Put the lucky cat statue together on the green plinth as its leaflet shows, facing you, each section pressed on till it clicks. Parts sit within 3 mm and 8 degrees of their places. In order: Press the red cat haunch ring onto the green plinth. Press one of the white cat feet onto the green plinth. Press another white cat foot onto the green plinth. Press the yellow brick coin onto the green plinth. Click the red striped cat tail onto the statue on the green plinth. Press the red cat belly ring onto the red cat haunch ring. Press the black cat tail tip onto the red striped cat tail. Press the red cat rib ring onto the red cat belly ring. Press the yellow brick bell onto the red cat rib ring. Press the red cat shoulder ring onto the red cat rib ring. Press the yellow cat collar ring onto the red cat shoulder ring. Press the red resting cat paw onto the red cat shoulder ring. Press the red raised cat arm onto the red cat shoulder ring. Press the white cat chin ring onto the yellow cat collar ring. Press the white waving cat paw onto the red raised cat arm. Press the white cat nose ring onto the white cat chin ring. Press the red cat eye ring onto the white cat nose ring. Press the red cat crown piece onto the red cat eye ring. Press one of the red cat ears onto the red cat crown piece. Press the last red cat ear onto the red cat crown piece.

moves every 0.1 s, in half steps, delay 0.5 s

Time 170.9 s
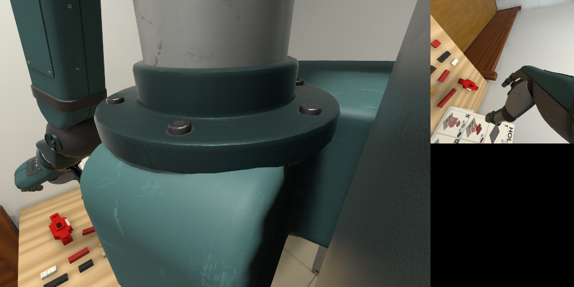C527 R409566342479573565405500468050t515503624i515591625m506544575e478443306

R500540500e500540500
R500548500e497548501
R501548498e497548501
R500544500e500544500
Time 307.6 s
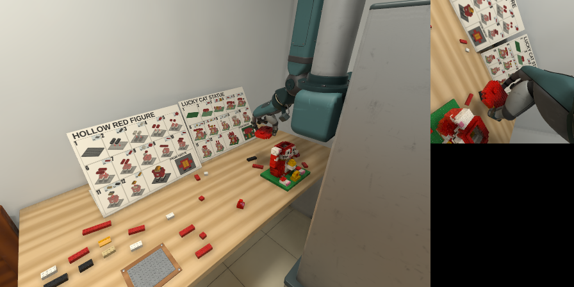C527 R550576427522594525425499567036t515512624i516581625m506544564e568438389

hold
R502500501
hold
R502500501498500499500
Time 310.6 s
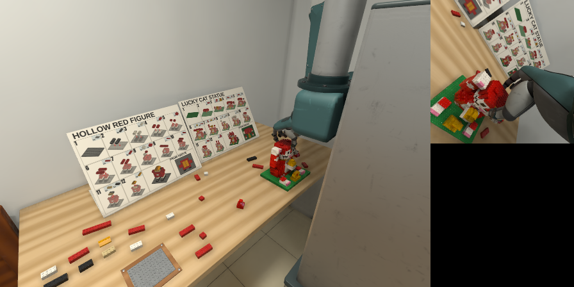C527 R564590428524595518437501578036t514513624i514581625m506545563e573451399

Rt499495500i500504500
Rt500490500i500509500m500499505
Rt500493500m500498507
Rt501496500i501503500m500498507
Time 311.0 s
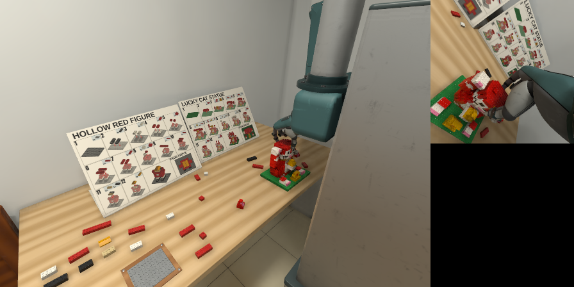C527 R564590428524596517437501578037t515512624i515582625m506545563e573450398

Rt501500500m500500506
R500496500t500507500i500493500m500500505
R497472497t500513500i500487500
R488452488500498500500t500512500i500487500m500500502
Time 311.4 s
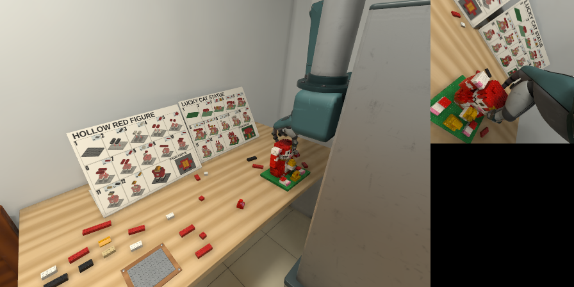C527 R564589427524596517437502578047t514505624i515589625m506544565e573449398

R458460461499488502500t500511500i500488500
R429488431498480504500t500510500i500488500
R410518414498474504500t500509500i500494500
R406538410497472503500t500508500i500496500
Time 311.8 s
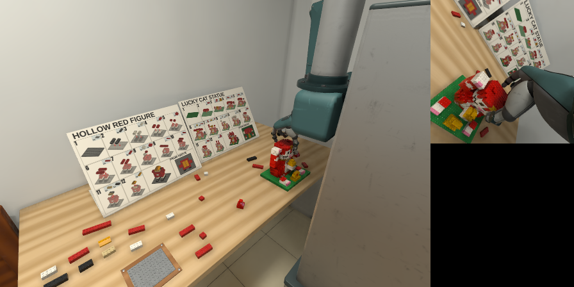C527 R564589427524596517437502578045t515506624i515587625m506543573e573447397

R406550410497470503500t500501500i500496500
R406554408496468505500t501510498i501485497m500500498
R406560408496468505500t500504499i500496499m500501500
R406566410496470505500t502516496i502488496m500500498
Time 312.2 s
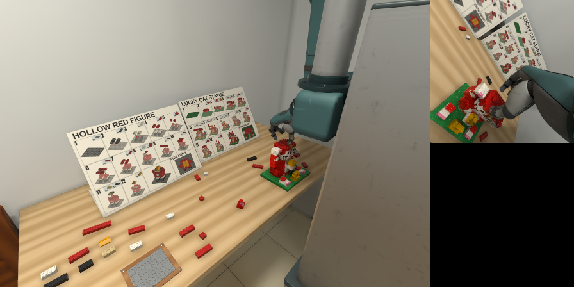C527 R555583418521596519430501571023t515520624i515571625m506543574e564444391

R411574417496470505500t500497501i499507502m500500501
R421576425497474503500
R444576444497482503500
R465568464499488502500
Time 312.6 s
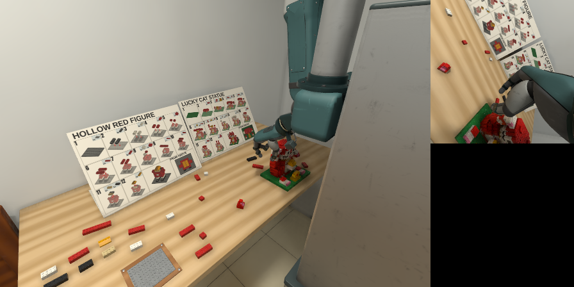C527 R536593400514597521416501555010t515528624i516562624m506543573e545455386

R484544482499494502500
hold
hold
hold
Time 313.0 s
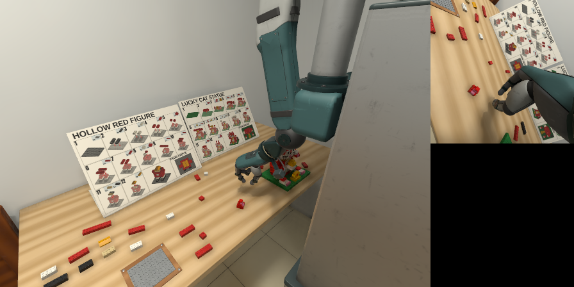C527 R520607385509597521407501538011t515528624i515566625m506543574e529470377

hold
hold
R501512498
R501522498t500501500i500499500
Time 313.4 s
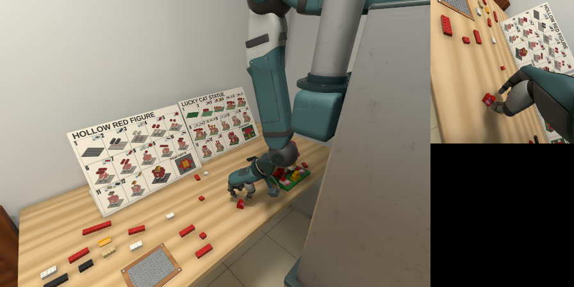C527 R517615382508598520406500534014t515526624i515567626m506544574e527476375

R500526500t500504499i500495499m500500499
R499522502t500504500i500497500m500500501
R500514500t500504499i500496499m500500499
Rt500501500i500500501m500500501
Rt500502500i501496499m500500499
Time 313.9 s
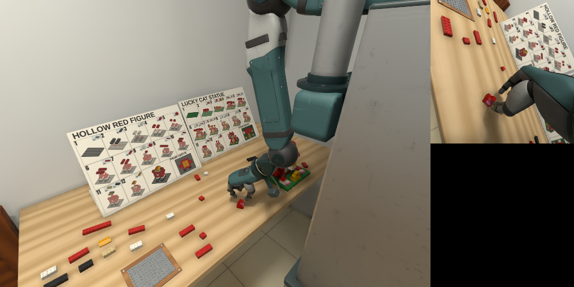C527 R517616382507598520406500534014t515526624i515567626m506544574e527478375

Ri500496500m500500501
Rt500503501i501494500
Rt500503501
Rt500504500i501496500
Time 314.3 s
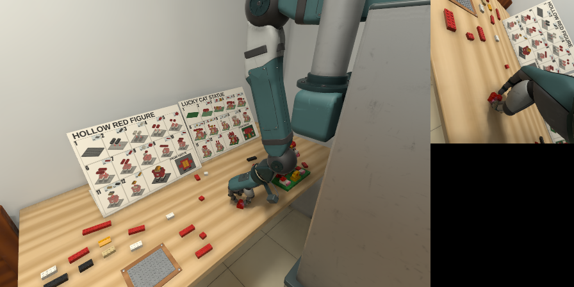C527 R517620382507598520406500534008t515530624i515563625m507543574e527481376

Rt499505500i500496500
Rt500504499i500496499m500500499
Ri500495498m500500497
Rt501504498
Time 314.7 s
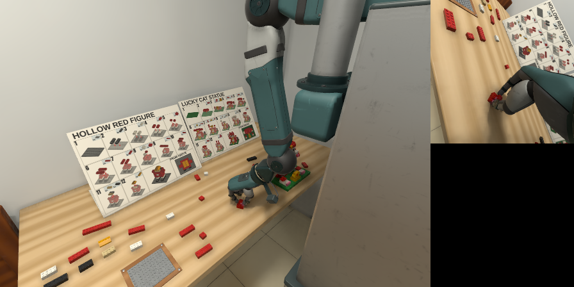C527 R517620382507598520406500534004t516532624i516559626m507543574e527481376

Rm500500497
Ri501497499m500500497
hold
R501500498503498499500
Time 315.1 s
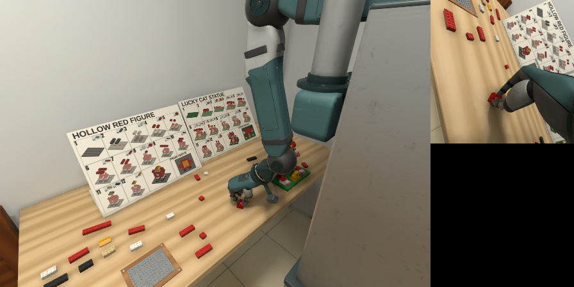C527 R517620382507598520406500534002t515534625i516557626m507543574e527481376

R502502496515482495500
R500504494527464492500
R501504492535456493500
R501504492535462495500
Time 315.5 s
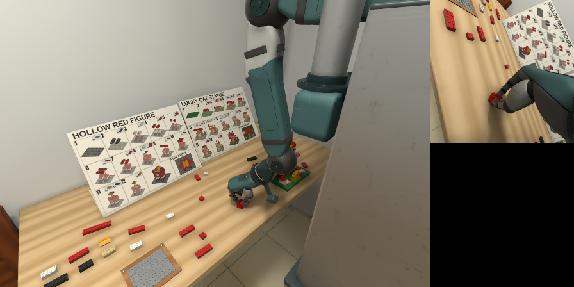C527 R517620382507598520406500534002t515534624i516557625m507544570e527481376

R502504494523476497500
hold
hold
hold
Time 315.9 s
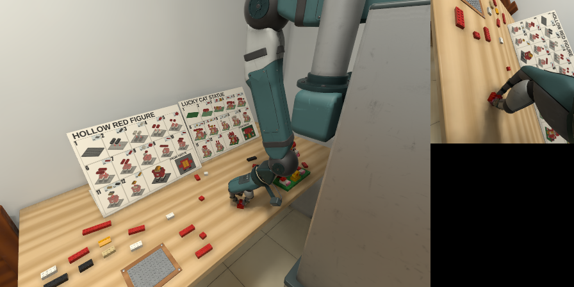C527 R517620382506594534402500518002t516534624i516557626m507544569e525484374

R502486501t501507498i501492497m500500498
R504470506498502499500t501510497i501490496m500500497
R516456520495510496500i501490496m500500497
R528448536494516493500m500500497
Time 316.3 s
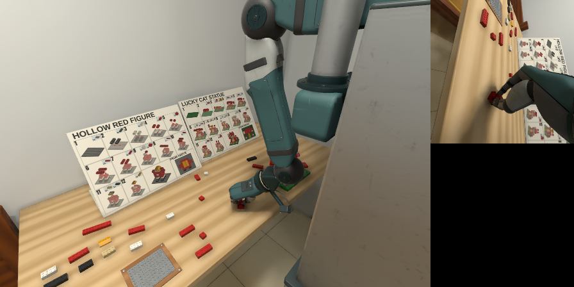C527 R517621381502589546400500504002t516534624i516557626m507544569e524487373

R543432553496516490500m500500497
R551418565499514487500
R555408569504512486500
R559408571505512487500m500501498
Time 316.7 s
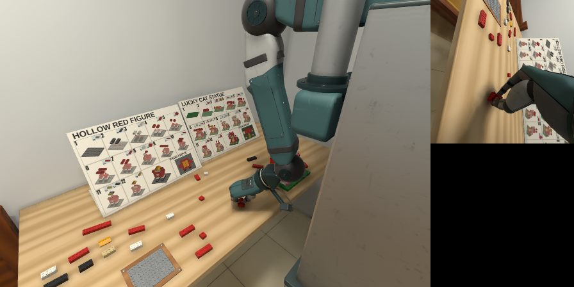C527 R517617382503589546400501505001t516534624i516556625m507544567e526481374

R568414575506518492500
R578424578503528497500
R586436580500540504500
R592446580497550512500
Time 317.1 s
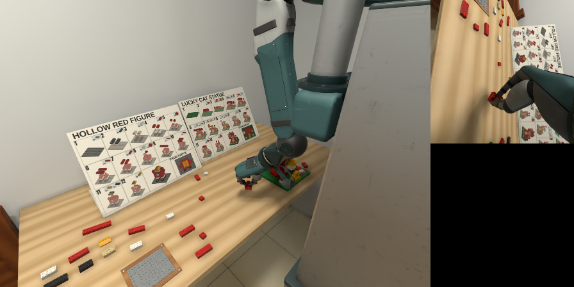C527 R526602393514589543402508516001t516534624i516556625m507544564e536462382

R598458581499558519500
R603468580500560522500
R595482573499554519500
R581494565499542513500
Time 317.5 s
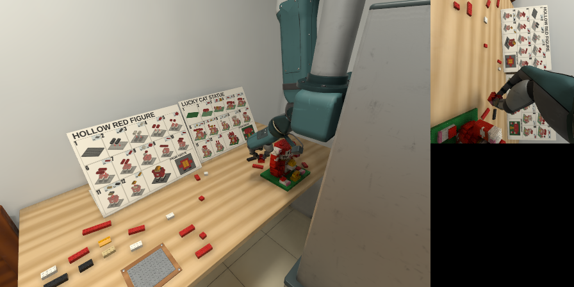C527 R540585407524587542405511530002t516534624i516556625m507545563e554445386

R558512548498526506500
R534524532498510499500
R516520518499502497500
R508508508
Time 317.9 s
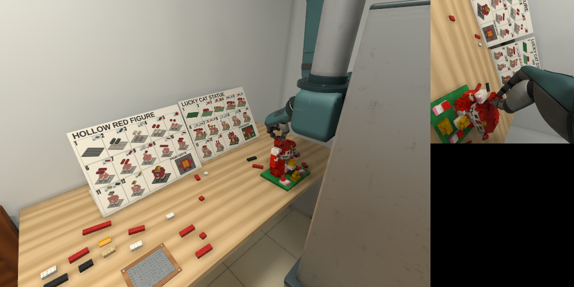C527 R558577423526592530423501564002t516534624i516556625m507545563e571439391

hold
R503500499500500500500
hold
R500504500497502501500
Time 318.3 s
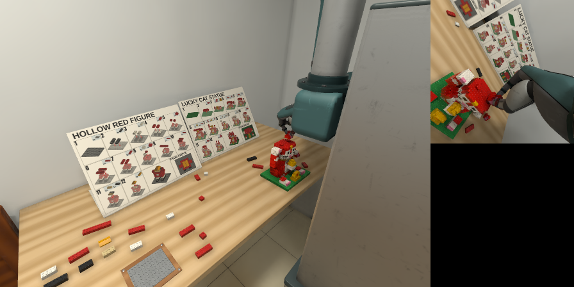C527 R568580431527593525434500575002t516534624i516556625m507545563e577442395

R498508499495504502500
R497510501
R499508502
R500508500
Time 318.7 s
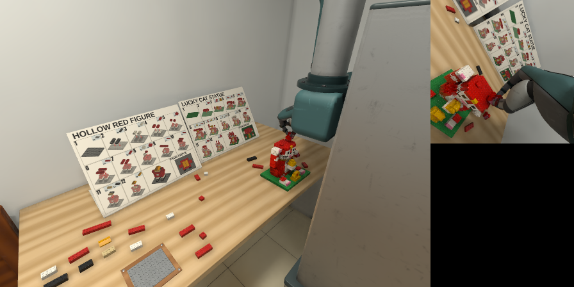C527 R569581432528593524434500575002t516534624i516556625m507545563e577442395

R500506500
R500506500
R501506498
R501506498
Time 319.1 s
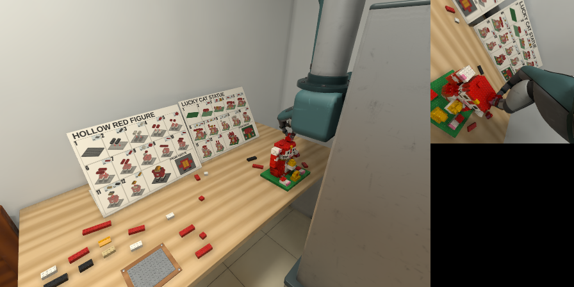C527 R568582432527594522436501577002t516534624i516556625m507545563e577443396

R500504500
hold
hold
R501508498t502516495i503484494m500500501
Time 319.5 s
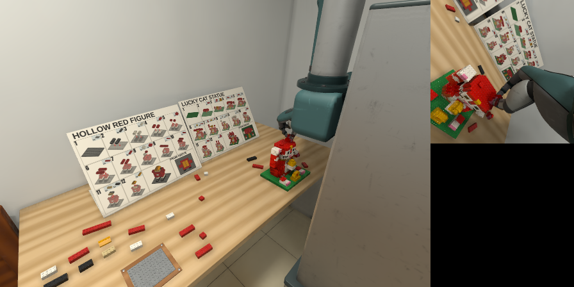C527 R569584432527594522436501577002t516534624i516556625m507545563e577445397

R501512498t503524490i505477489
R501516498t503525490i504476489
R501520498i505475489
R501522498m500500499
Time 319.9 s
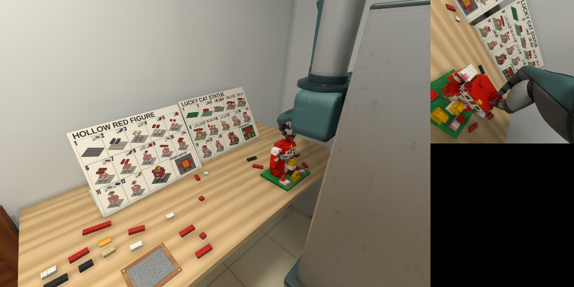C527 R569584432527594522436501577002t515534624i516556625m507545563e576445397

hold
hold
R501508498
R501500498t503518494i503481492
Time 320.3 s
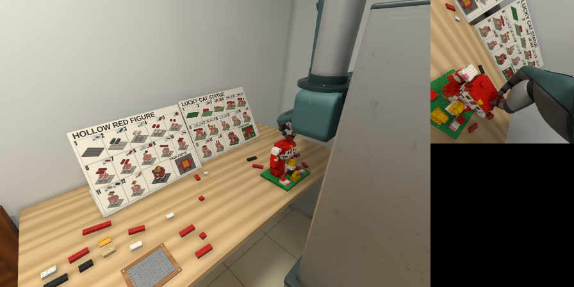C527 R569585432527594523436500577000t514536623i516557625m507545563e576446397

R500498500t501506498i501493498
R502496501t500499500i500501500
Rt500497500i500503500
Rt499496500i499505500
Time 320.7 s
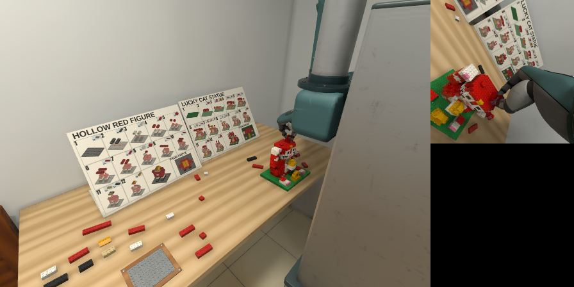C527 R569585432527594523436500577000t514536623i516557626m507545562e576446397

Rt500493500i499509500m500499505
Rt501494500i499507500m500499504
Rt501498500i500504500m499499508
Rm499500504
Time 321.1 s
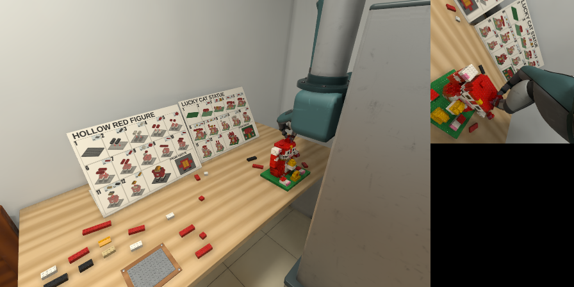C527 R569584432527594522436501577004t514533624i516558626m507545562e576445397

R500496500t501499501i500501500
R502474501m500500502
R506458507m500500502
R526478531504502495500m500500502
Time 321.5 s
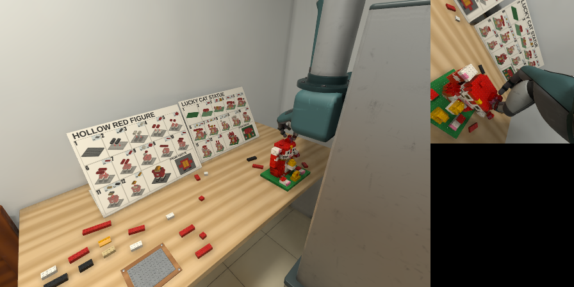C527 R569584432528594522436501577013t514527624i515566626m507544567e577445397

R549516560509504493500m500500502
R560554578511504489500m500500502
R563574581512502488500m500500502
R562586574512502488500m500500502
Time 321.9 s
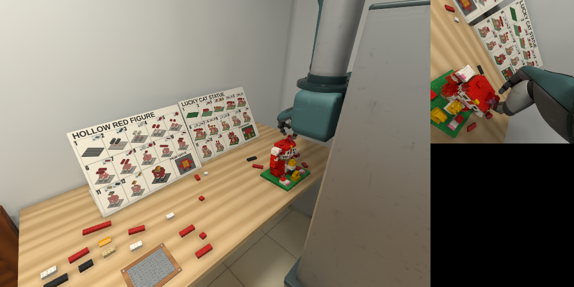C527 R569580432528594522436501577014t515526625i515567626m506543571e578441394

R558590568512502488500
R552592561509500489500
R542590555508500491500
R528582536505500493500
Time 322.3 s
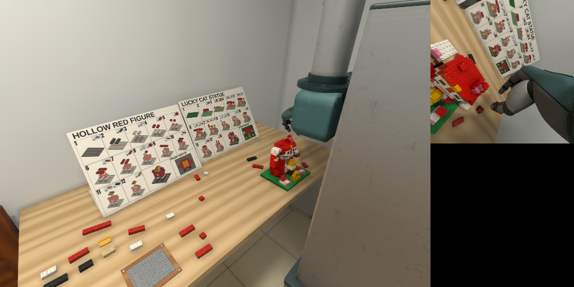C527 R580588446534590527437500578015t515526625i515567626m506543573e584451402

R516568520504500495500
R508540508
hold
hold
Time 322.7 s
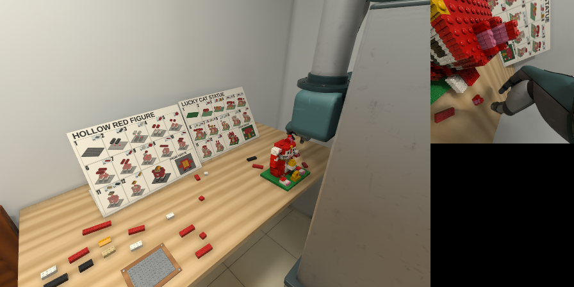C527 R590606460541585532438500578014t515526625i515567626m506543574e590472409

hold
R498500499
hold
R498502499
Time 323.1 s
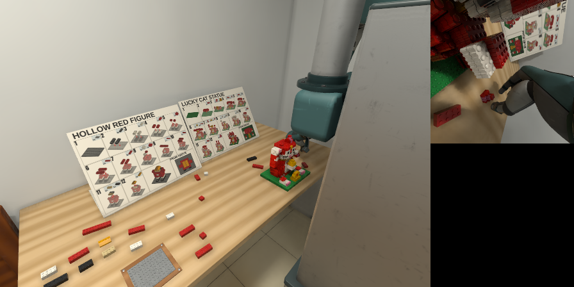C527 R593615462543584534438500578014t515526625i515567626m506543574e592481410

hold
R498500499500500500500
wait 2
R500512500
R500524500t500503499i500498499
R500528500t500506499i500495499m500500499
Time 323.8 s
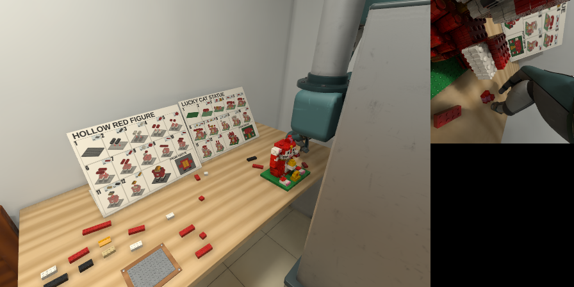C527 R592615462542584534438500578014t515526625i515567626m506543574e591482410

R500520500t500503500i500497500m500501500
R501512498t500503499i500497499m500501499
Rt500503499i500498499m500500498
Rt500499500i500500501m500500501
Rt500502501i500499501
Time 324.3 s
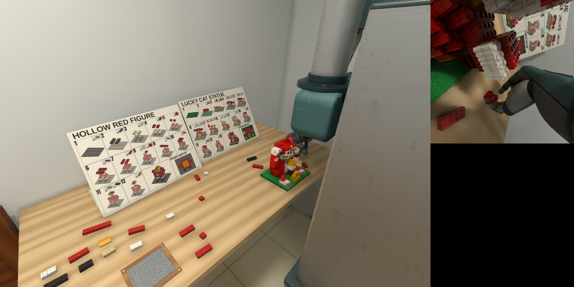C527 R592619462542584534438500578011t515528624i515565625m506543574e591485411

Rt500502501i500498501
Rt500504500i501494500
R500500500t500505500
Rt500505500i501494500
Rt500501499i500498499
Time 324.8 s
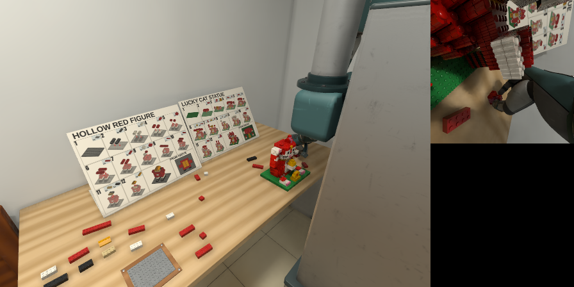C527 R592620462542584534438500578008t515531624i515563625m506543573e591487411

Rt500503498i500495498m500500498
Rm500500497
Rt501506499i501495499
Rm500500497
